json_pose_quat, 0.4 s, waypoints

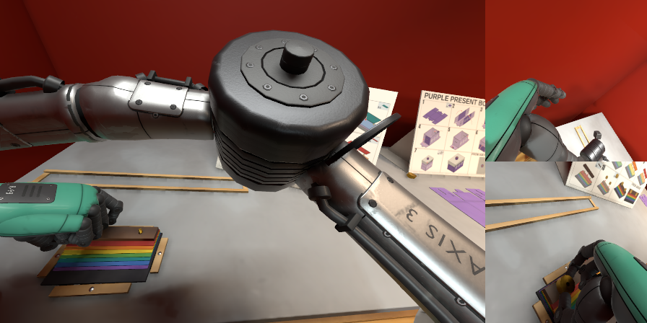R 468 126 25, 1 0 -100, 29 -96 1, 10, tips 15 30 107, 18 64 109, 7 45 63, -10 43 56, -22 42 51. L 238 329 386, 80 -48 -36, -48 -87 10, 96, tips 15 12 123, 21 -106 124, 4 -106 125, -13 -107 122, -28 -104 102. Base. Head -20 14. Camera 258 -31 306, 75 -33 -57, -32 -94 13
{"right": {"position": [0.468, 0.126, 0.025], "rotation": [0.002, 0.989, 0.149, 0.006], "gripper": 0.010, "thumb": [0.015, 0.030, 0.107], "index": [0.018, 0.064, 0.109], "middle": [0.007, 0.045, 0.063], "ring": [-0.010, 0.043, 0.056], "little": [-0.022, 0.042, 0.051]}, "left": {"position": [0.238, 0.329, 0.386], "rotation": [0.183, 0.806, -0.178, 0.534], "gripper": 0.096, "thumb": [0.015, 0.012, 0.123], "index": [0.021, -0.106, 0.124], "middle": [0.004, -0.106, 0.125], "ring": [-0.013, -0.107, 0.122], "little": [-0.028, -0.104, 0.102]}, "base": [0.000, 0.000, 0.000], "head": [-0.350, 0.250]}

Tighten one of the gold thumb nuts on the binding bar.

{"right": {"position": [0.470, 0.125, 0.025], "rotation": [0.000, 0.889, 0.457, 0.000], "gripper": 0.017, "thumb": [0.016, 0.024, 0.107], "index": [0.018, 0.068, 0.108], "ring": [-0.010, 0.042, 0.057]}, "left": {"rotation": [0.183, 0.806, -0.179, 0.534]}, "head": [-0.348, 0.250]}
